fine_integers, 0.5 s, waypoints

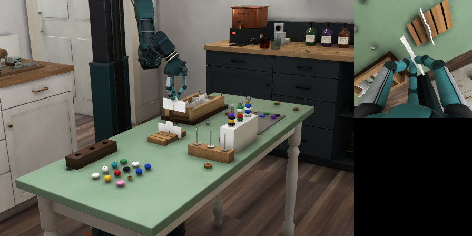R 353 -323 155, -1 -7 -100, -97 -23 3, 1, tips 0 -6 153, 11 6 153, -7 4 152. Base. Camera 980 -2064 644, -32 90 -30, 94 33 -2
35330,-32331,15520,24082,-19114,524,119,0,-632,15284,1086,627,15282,-678,392,15184,0,0,0

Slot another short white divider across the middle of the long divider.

36210,-13067,15955,24351,-18852,409,0,0,346,14751,-169,-90,14571,312,-174,14525,-15,0,-5
